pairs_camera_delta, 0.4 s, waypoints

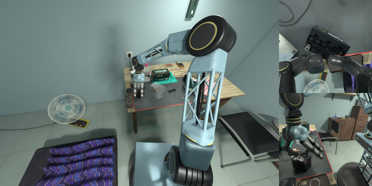R -6 -56 909, 0 68 73, -3 73 -68, 10, tips 0 -18 158, 30 125 157, 0 16 160, -30 125 157. Base. Head 2 48. Camera 1497, 0 -67 -74

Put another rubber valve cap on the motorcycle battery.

position x=+0 y=+2 z=+2 rotation rx=-0.1 ry=-2.0 rz=+1.9 grip=+1 thumb thumb_x=+0 thumb_y=-1 thumb_z=+0 index index_x=+0 index_y=-1 index_z=+1 middle middle_x=+0 middle_y=+0 middle_z=+0 ring ring_x=+0 ring_y=+0 ring_z=+0 | base forward=+0 left=+0 turn_left=+0.0 | head pan=+0.1 tilt=+0.0
